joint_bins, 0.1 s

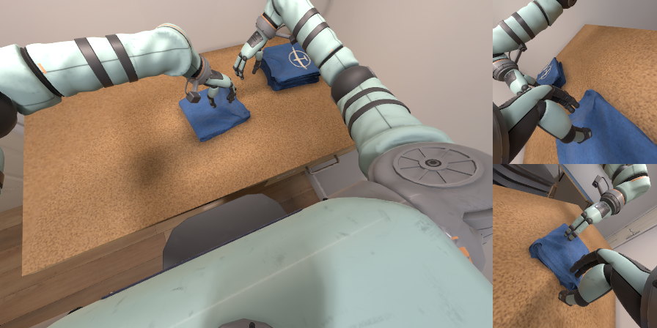R joints 60 45 -25 66 134 -117 -37, 566 -235 889, -1 4 -100, -16 99 4, 36, tips 13 15 104, 18 64 105, 3 64 105. L joints 95 26 -83 83 107 -53 6, 485 -115 885, 0 4 -100, -14 99 4, 40, tips 13 -13 104, 18 -66 106, 4 -66 105. Torso joints 208. Base. Camera 138 -26 1302, 29 -18 -94, -38 -92 6

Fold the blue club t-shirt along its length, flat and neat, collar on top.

130 125 129 122 126 130 125 120 128 128 128 128 128 128 128 128 128 130 123 126 127 127 127 134 141 128 128 128 128 128 128 128 128 128 128 128 128 128
